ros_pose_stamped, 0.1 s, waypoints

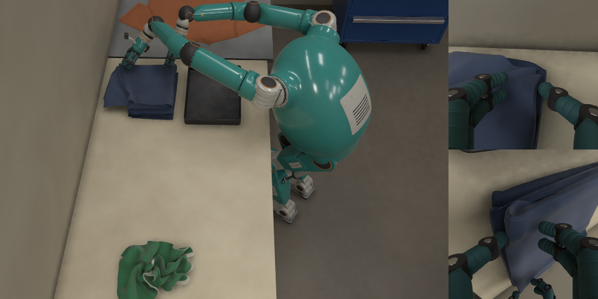R 609 200 69, 1 62 -79, -48 69 54, 35, tips 0 -27 145, 12 26 147, -12 25 146. L 775 311 69, 36 63 -69, 68 -68 -28, 35, tips 0 27 145, 12 -25 146, -12 -26 147. Base. Camera -518 1363 1651, 34 -47 -81, -82 -58 0
right_pose: {position: {x: 0.6087, y: 0.2004, z: 0.0693}, orientation: {x: -0.232, y: 0.916, z: 0.317, w: 0.084}}
right_gripper: {position: 0.0354}
right_thumb: {thumb_x: 0.0000, thumb_y: -0.0269, thumb_z: 0.1454}
right_index: {index_x: 0.0115, index_y: 0.0258, index_z: 0.1467}
right_middle: {middle_x: -0.0115, middle_y: 0.0254, middle_z: 0.1465}
left_pose: {position: {x: 0.7748, y: 0.3113, z: 0.0691}, orientation: {x: -0.868, y: -0.299, z: -0.296, w: 0.263}}
left_gripper: {position: 0.0355}
left_thumb: {thumb_x: 0.0000, thumb_y: 0.0269, thumb_z: 0.1455}
left_index: {index_x: 0.0115, index_y: -0.0255, index_z: 0.1462}
left_middle: {middle_x: -0.0115, middle_y: -0.0258, middle_z: 0.1469}
base: {forward: 0.0000, left: 0.0000, turn_left: 0.000}

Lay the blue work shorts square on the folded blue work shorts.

right_pose: {position: {x: 0.6084, y: 0.1960, z: 0.0733}, orientation: {x: -0.232, y: 0.916, z: 0.317, w: 0.084}}
right_gripper: {position: 0.0361}
right_thumb: {thumb_x: 0.0000, thumb_y: -0.0275, thumb_z: 0.1455}
right_index: {index_x: 0.0115, index_y: 0.0268, index_z: 0.1469}
right_middle: {middle_x: -0.0115, middle_y: 0.0264, middle_z: 0.1465}
left_pose: {position: {x: 0.7723, y: 0.3070, z: 0.0731}, orientation: {x: -0.868, y: -0.299, z: -0.296, w: 0.263}}
left_gripper: {position: 0.0357}
left_thumb: {thumb_x: 0.0000, thumb_y: 0.0273, thumb_z: 0.1457}
left_index: {index_x: 0.0115, index_y: -0.0253, index_z: 0.1462}
left_middle: {middle_x: -0.0115, middle_y: -0.0258, middle_z: 0.1468}
base: {forward: 0.0001, left: -0.0003, turn_left: 0.000}
